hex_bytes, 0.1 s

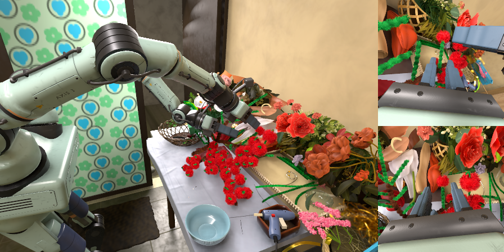R 217 309 698, 68 66 32, 43 0 -90, 44. L 168 368 722, 91 24 -35, -18 -53 -83, 24. Camera 1233, -1 42 91, 100 1 0

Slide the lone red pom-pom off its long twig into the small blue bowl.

7FB80883F7E77DF85F897800800800800800800BFB
